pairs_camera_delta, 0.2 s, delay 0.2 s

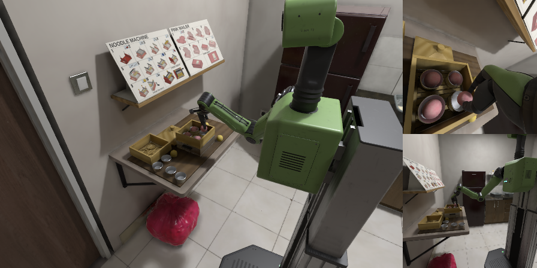R 13 -49 1274, 17 82 54, -27 -49 83, 12, tips 15 27 124, 15 65 125, 7 43 68, -10 41 60. Base. Camera 828, -1 -82 -57

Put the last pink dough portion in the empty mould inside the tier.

position x=+1 y=+5 z=+4 rotation rx=+1.3 ry=-1.6 rz=-0.1 grip=-12 thumb thumb_x=+0 thumb_y=+5 thumb_z=-1 index index_x=+1 index_y=-4 index_z=-1 middle middle_x=+0 middle_y=+0 middle_z=+1 ring ring_x=+0 ring_y=+0 ring_z=+0 | base forward=+0 left=+0 turn_left=+0.0
